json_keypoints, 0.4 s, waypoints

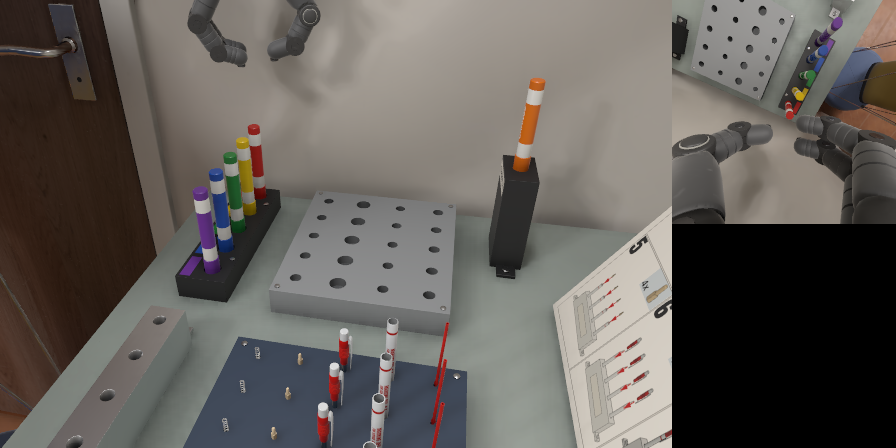R 588 122 207, 0 -1 -100, -100 -9 0, 25, tips 0 -25 158, 15 23 161, -15 23 160. Camera 633 -598 418, 6 83 -55, 100 -8 -1
{"arm": {"points": [587.5, 122.5, 327.3, 610.5, 123.8, 207.4, 565.3, 119.7, 207.3], "thumb": [0.0, -24.7, 158.4], "index": [15.2, 23.0, 160.5], "middle": [-15.2, 23.3, 160.0]}}

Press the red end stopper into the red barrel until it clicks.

{"done": true}
